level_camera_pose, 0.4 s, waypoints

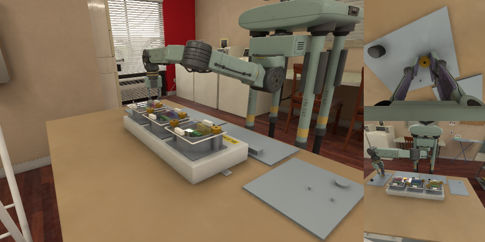R -154 287 1069, 0 100 0, 98 0 21, 24. Base. Camera 309, -1 34 94, 100 3 0
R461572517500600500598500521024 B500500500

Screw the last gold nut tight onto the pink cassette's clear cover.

R461566516500600500595500532015
